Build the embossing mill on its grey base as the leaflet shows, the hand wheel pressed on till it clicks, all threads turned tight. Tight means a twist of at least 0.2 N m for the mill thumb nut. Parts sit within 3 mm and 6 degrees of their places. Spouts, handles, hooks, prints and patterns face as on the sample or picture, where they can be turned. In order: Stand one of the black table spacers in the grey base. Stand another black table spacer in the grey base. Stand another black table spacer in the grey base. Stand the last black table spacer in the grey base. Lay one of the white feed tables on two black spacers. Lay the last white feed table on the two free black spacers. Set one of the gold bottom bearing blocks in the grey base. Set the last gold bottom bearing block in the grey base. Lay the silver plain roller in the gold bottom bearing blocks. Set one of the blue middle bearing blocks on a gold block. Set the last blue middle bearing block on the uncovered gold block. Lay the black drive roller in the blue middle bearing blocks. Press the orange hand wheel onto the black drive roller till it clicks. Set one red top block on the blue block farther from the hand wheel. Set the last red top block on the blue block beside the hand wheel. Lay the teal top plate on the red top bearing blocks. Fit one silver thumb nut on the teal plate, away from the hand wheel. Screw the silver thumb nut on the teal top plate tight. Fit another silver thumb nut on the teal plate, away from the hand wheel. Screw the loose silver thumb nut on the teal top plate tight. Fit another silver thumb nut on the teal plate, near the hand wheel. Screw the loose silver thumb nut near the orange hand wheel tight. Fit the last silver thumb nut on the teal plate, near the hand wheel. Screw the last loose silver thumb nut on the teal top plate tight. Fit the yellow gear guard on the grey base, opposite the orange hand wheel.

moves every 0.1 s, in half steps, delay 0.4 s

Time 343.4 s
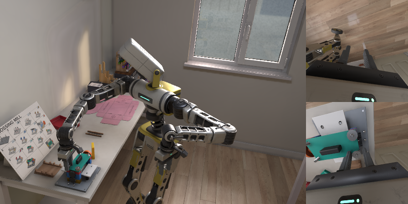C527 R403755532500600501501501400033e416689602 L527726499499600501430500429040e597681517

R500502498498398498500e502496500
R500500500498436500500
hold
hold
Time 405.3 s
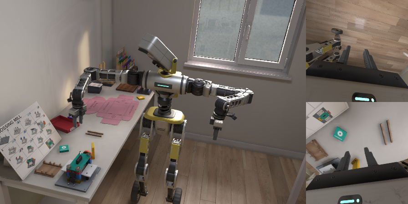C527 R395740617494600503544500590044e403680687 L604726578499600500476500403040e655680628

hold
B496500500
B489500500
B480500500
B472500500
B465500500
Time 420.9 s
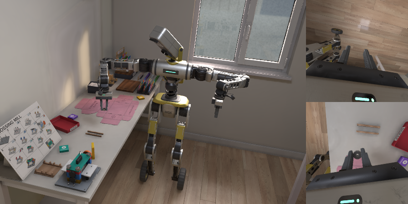C527 R426740661502598482400500490024e417682743 L618726637499600500475500403040e669680687

B569500500
B567500500
B564500501
B561500501
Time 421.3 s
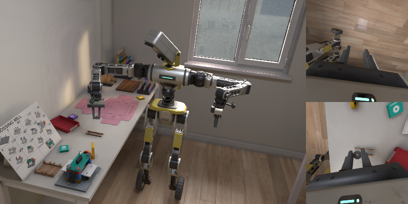C527 R419740631502598482400500490024e410682712 L610726606499600500475500403040e661680657

B558500500
B554500500
B549500500
B544500500
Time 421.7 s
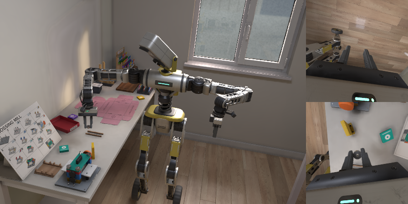C527 R412740602502598482401500490024e402682684 L603726578499600500475500403040e654680629

B538500500
B532500501
B526500501
B520500500
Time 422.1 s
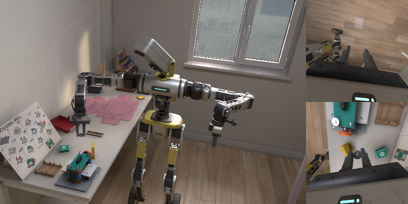C527 R407740583502598482400500490024e398682667 L598726559499600501475500403040e650680612

B514500500
B508500500
hold
hold
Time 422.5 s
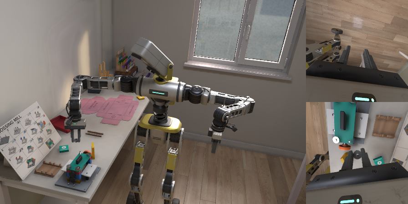C527 R403740569502598482401500490024e394682650 L595726545499600501476500403040e646680596

hold
hold
hold
R505504496500498500500
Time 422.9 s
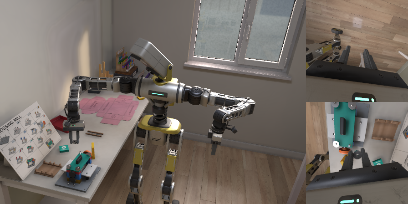C527 R403740567502598482401500490024e393682648 L594726543499600500476500403040e645680594

R510510493500494500500
R518518488500488500500
R523524485500484500500
R526524484500484500500
R524522483500486500500
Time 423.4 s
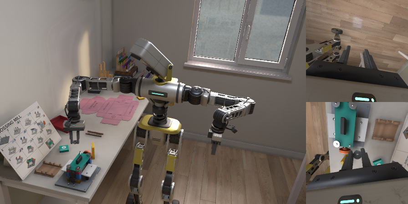C527 R404741566502598482401500488024e393682647 L594726543499600500476500403040e645680594

R519518487500488500500
R513514492500492500500
R508506496
hold
